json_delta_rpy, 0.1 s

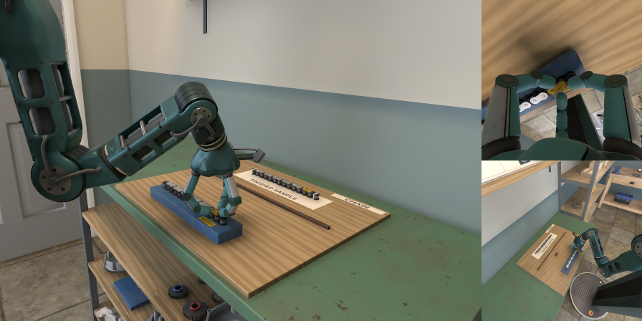R 357 -135 55, 0 -9 -100, -86 -51 4, 24, tips 0 -20 137, 17 10 136, -18 10 137. Base. Camera -4 -648 368, 60 74 -30, 78 -62 3

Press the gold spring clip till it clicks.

{"arm": {"position": {"x": 0.0, "y": 0.0, "z": 5.0}}}
